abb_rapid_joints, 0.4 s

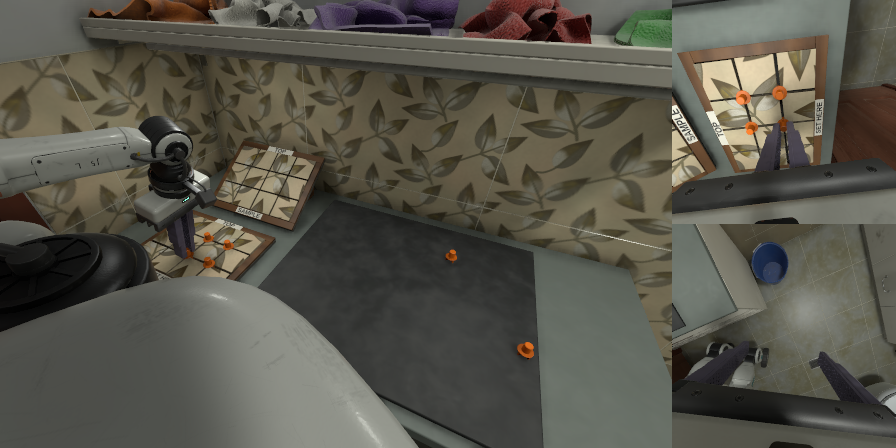R joints 134 61 -117 103 -68 98 -142, 419 -336 219, 0 0 -100, 0 -100 0, 128. L joints 85 129 -94 113 -104 86 -72, 117 649 39, -13 21 -97, -84 -54 0, 12. Torso joints 316. Base. Head 56 38. Camera 118 72 478, 44 65 -62, 83 -56 0
T_ROB_R: MoveAbsJ [134.4,61.1,-117.4,102.6,-67.6,97.8,-141.9], vmax, fine, tool0;
T_ROB_R: g_MoveTo 128.0;
T_ROB_L: MoveAbsJ [85.5,129.2,-94.3,113.2,-104.1,85.7,-72.1], vmax, fine, tool0;
T_ROB_L: g_MoveTo 11.9;
Set_torso [315.9];
Set_base [0.0,0.0,0.0];
Set_head [56.0,38.0];

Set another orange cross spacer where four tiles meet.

T_ROB_L: MoveAbsJ [85.5,129.2,-94.4,113.3,-104.2,85.6,-72.0], vmax, fine, tool0;
T_ROB_L: g_MoveTo 31.9;
Set_base [-0.1,0.0,0.0];
